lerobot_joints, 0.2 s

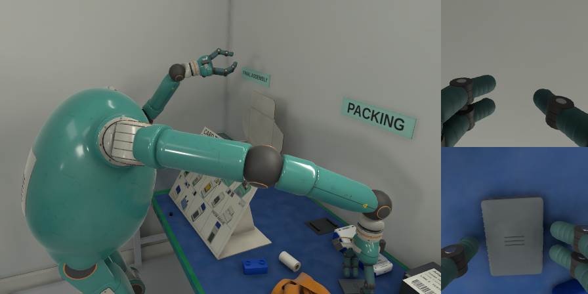R joints 90 70 -105 44 123 -67 -81, 550 -556 21, 0 1 -100, 39 92 1, 63, tips 0 -40 145, 12 39 146, -12 39 146. L joints 48 54 9 129 -154 54 72, 567 279 491, 95 -19 23, -7 61 79, 33, tips 0 26 146, 12 -24 147, -12 -25 147. Torso joints 449. Base. Camera -95 -1055 659, 40 85 -35, 91 -41 4
{"right_j1.pos": 90.2, "right_j2.pos": 69.9, "right_j3.pos": -105.5, "right_j4.pos": 43.6, "right_j5.pos": 122.9, "right_j6.pos": -67.3, "right_j7.pos": -81.0, "right_grip.pos": 50, "right_thumb_x.pos": 0.0, "right_thumb_y.pos": -40.5, "right_thumb_z.pos": 145.3, "right_index_x.pos": 11.5, "right_index_y.pos": 39.2, "right_index_z.pos": 146.3, "right_middle_x.pos": -11.5, "right_middle_y.pos": 39.0, "right_middle_z.pos": 146.5, "left_j1.pos": 48.1, "left_j2.pos": 54.3, "left_j3.pos": 9.2, "left_j4.pos": 129.1, "left_j5.pos": -154.3, "left_j6.pos": 54.2, "left_j7.pos": 71.8, "left_grip.pos": 26, "left_thumb_x.pos": 0.0, "left_thumb_y.pos": 25.5, "left_thumb_z.pos": 145.8, "left_index_x.pos": 11.5, "left_index_y.pos": -24.4, "left_index_z.pos": 146.7, "left_middle_x.pos": -11.5, "left_middle_y.pos": -24.7, "left_middle_z.pos": 146.7, "t1.pos": 449.3, "forward.pos": 0.0, "left.pos": 0.0, "turn_left.pos": 0.0}

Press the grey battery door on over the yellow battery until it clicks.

{"right_j1.pos": 89.6, "right_j2.pos": 69.6, "right_j3.pos": -105.2, "right_j4.pos": 43.3, "right_j5.pos": 122.9, "right_j6.pos": -66.9, "right_j7.pos": -81.2, "right_grip.pos": 50, "right_thumb_x.pos": 0.0, "right_thumb_y.pos": -40.8, "right_thumb_z.pos": 145.3, "right_index_x.pos": 11.5, "right_index_y.pos": 39.6, "right_index_z.pos": 146.3, "right_middle_x.pos": -11.5, "right_middle_y.pos": 40.0, "right_middle_z.pos": 146.5, "left_j1.pos": 48.1, "left_j2.pos": 54.3, "left_j3.pos": 9.2, "left_j4.pos": 129.0, "left_j5.pos": -154.3, "left_j6.pos": 54.2, "left_j7.pos": 71.8, "left_grip.pos": 26, "left_thumb_x.pos": 0.0, "left_thumb_y.pos": 25.2, "left_thumb_z.pos": 145.8, "left_index_x.pos": 11.5, "left_index_y.pos": -24.4, "left_index_z.pos": 146.7, "left_middle_x.pos": -11.5, "left_middle_y.pos": -24.3, "left_middle_z.pos": 146.7, "t1.pos": 449.3, "forward.pos": -0.1, "left.pos": 0.1, "turn_left.pos": 0.0}
